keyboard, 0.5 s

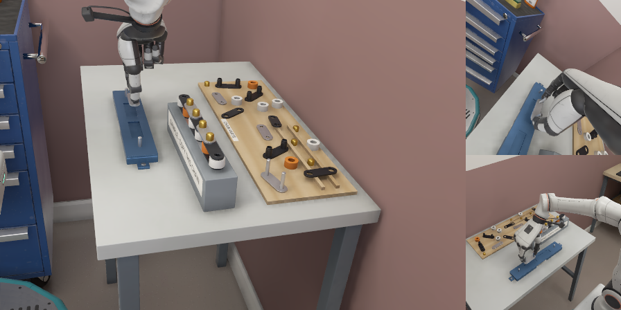R -196 466 1064, 1 100 -1, -28 1 96, 33, tips 21 30 177, 21 105 178, 9 64 89, -14 61 80, -31 60 72. Base. Camera 1392, 4 51 86, 100 -8 0

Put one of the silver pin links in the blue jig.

> a7 f10 w2 x15
